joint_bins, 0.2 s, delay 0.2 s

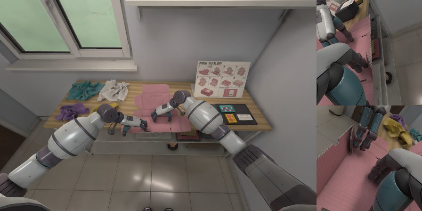R joints 45 25 -45 88 68 -73 -54, 619 -19 782, 0 0 -100, 0 100 0, 83, tips 21 6 154, 29 111 155, 6 109 154. L joints 28 46 -36 112 62 -64 -32, 511 164 801, -1 5 -100, -35 94 5, 119, tips 22 14 151, 30 -131 153, 6 -131 155. Torso joints 540. Base. Head 1 50. Camera 139 1 1514, 64 1 -76, 2 -100 0

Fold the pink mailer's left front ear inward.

128 128 128 129 128 128 128 182 128 128 128 128 128 128 128 128 128 126 137 137 127 134 133 128 255 128 128 128 128 130 129 128 128 128 128 128 128 128 128 128
